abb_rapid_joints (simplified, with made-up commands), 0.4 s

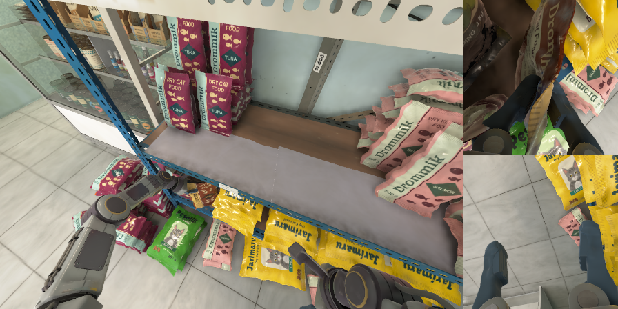R joints 143 35 66 128 62 -38 99, 292 -130 484, -1 11 -99, 100 -7 -1, 72. L joints 73 44 48 45 -5 -41 79, 495 351 182, 38 -52 -77, -80 -60 0, 1. Torso joints 124. Base. Head 24 52. Camera 229 30 941, 56 25 -79, 41 -91 0
T_ROB_R: MoveAbsJ [142.6,35.3,66.3,127.8,62.5,-38.4,99.1], v10, fine, tool0;
T_ROB_R: g_MoveTo 72.0;
T_ROB_L: MoveAbsJ [72.6,44.1,47.7,44.7,-5.5,-41.3,79.5], v10, fine, tool0;
T_ROB_L: g_MoveTo 1.1;
Set_torso [124.1];
Set_base [0.0,0.0,0.0];
Set_head [24.0,52.0];

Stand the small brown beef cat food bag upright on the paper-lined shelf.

T_ROB_R: MoveAbsJ [142.5,35.2,66.3,127.7,62.4,-38.3,99.1], v10, fine, tool0;
T_ROB_L: MoveAbsJ [77.7,47.9,44.9,52.2,-4.0,-39.1,78.3], v80, fine, tool0;
T_ROB_L: g_MoveTo 0.1;
Set_base [0.1,0.2,0.0];
Set_head [23.9,52.0];
